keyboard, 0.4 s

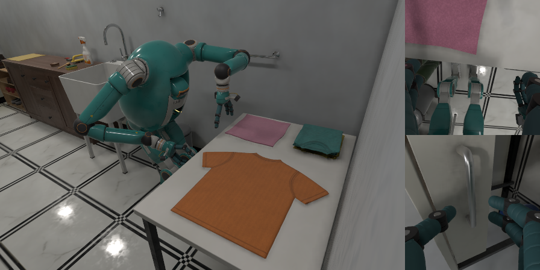R -103 704 997, 89 36 -29, -31 93 21, 41, tips 0 -30 145, 12 28 147, -12 28 147. L 70 548 1100, 0 100 0, -50 0 -86, 126, tips 0 75 145, 12 -74 147, -12 -74 147. Base. Camera 1408, -3 50 87, 100 6 0

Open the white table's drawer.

R> d6 f2 s2
